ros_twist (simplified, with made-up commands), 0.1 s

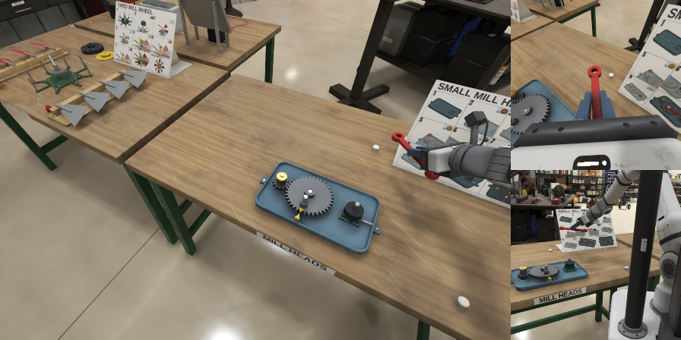R 541 472 206, 18 79 -59, 98 -21 3, 15. Base. Head 65 49. Camera -44 221 669, 28 60 -75, 91 -42 0

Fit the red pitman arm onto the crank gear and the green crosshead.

twist: {linear: {x: -0.115, y: 0.019, z: -0.043}, angular: {x: -0.01, y: 0.00, z: 0.71}}
gripper: {position: 0.007}
cmd_vel: {linear: {x: 0.000, y: 0.000}, angular: {z: 0.00}}
head: {pan: 0.00, tilt: 0.00}
